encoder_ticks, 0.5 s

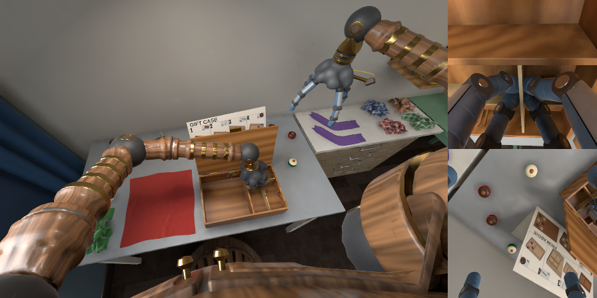R joints 79 88 -83 110 91 -97 -60, 583 -502 415, 0 0 -100, 0 100 0, 195, tips 0 -110 179, 109 0 179, 0 109 179, -109 0 179. L joints 4 62 -105 97 60 -66 -38, 430 -249 73, -5 -25 -97, 73 66 -21, 2, tips 0 11 177, 12 -2 177, 2 -11 178, -10 1 176. Torso joints 479. Base. Camera 105 -17 911, 55 -11 -83, -19 -98 0
2947,3051,1106,3294,3079,940,1370,195,0,-110,179,109,0,179,0,109,179,-109,0,179,2094,2749,859,3154,2728,1297,1618,2,0,11,177,12,-2,177,2,-11,178,-10,1,176,479,0,0,2048

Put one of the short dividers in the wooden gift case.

2946,3051,1106,3291,3079,940,1368,195,0,-110,179,109,0,179,0,109,179,-109,0,179,2088,2744,857,3140,2732,1299,1610,0,1,-10,163,-19,0,155,0,20,154,18,0,155,478,0,0,2048
